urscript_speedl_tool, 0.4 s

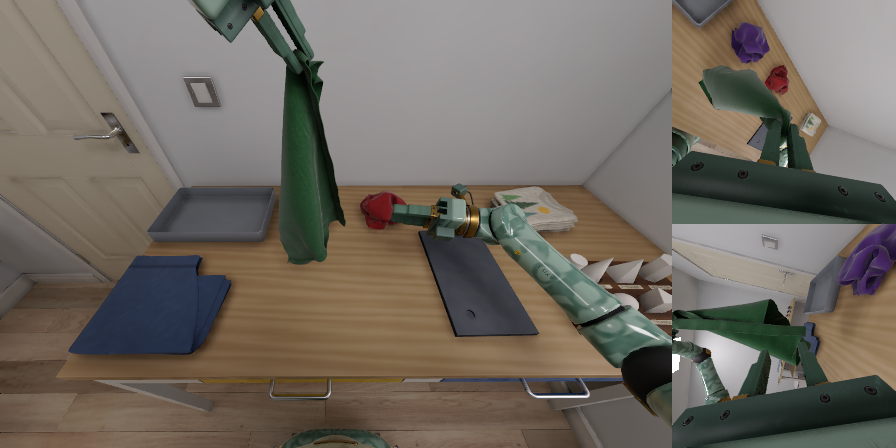R 136 352 372, -98 4 21, 13 90 41, 38. L -48 61 353, 38 79 47, 69 -59 42, 11. Base. Head 0 46. Camera 598, 0 72 70, 100 0 0

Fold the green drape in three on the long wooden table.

speedl(in_tool([-0.020, -0.007, 0.005, 0.17, 0.23, 0.66]), a=5) # right
rq_move(166) # right
speedl(in_tool([0.010, 0.023, -0.032, 0.00, 0.00, 0.00]), a=5) # left
rq_move(243) # left
set_base([0.000, 0.000, 0.000])
set_head([0.00, 0.00])
